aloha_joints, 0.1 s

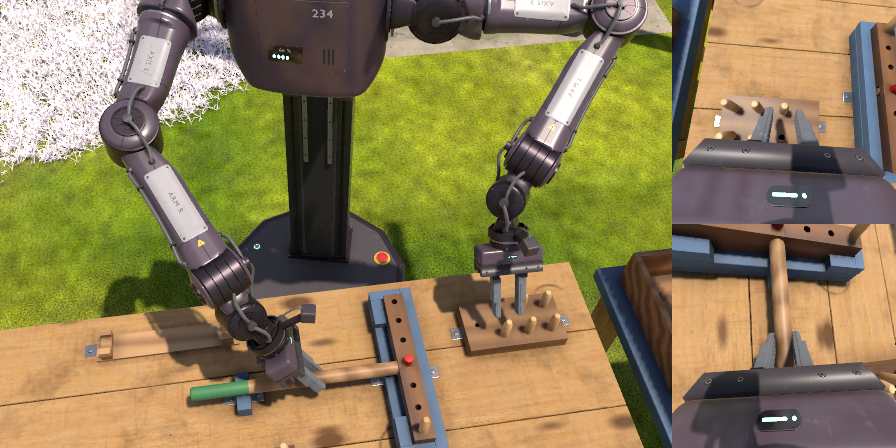R joints 76 9 -97 52 -46 17 -152, 612 76 42, 8 58 -81, 94 24 26, 23. L joints 14 95 -43 122 -29 -32 -62, 460 406 84, 59 14 -80, 23 -97 0, 31. Torso joints 771. Camera 1174 151 1250, -60 -5 -80, -10 99 1
[0.245, 1.664, -0.754, 2.137, -0.511, -0.559, -1.084, 0.28, 1.331, 0.159, -1.696, 0.910, -0.799, 0.299, -2.660, 0.21, 0.771]

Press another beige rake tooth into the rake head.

[0.228, 1.566, -0.757, 2.045, -0.481, -0.570, -1.174, 0.28, 1.331, 0.158, -1.695, 0.912, -0.798, 0.299, -2.659, 0.00, 0.771]
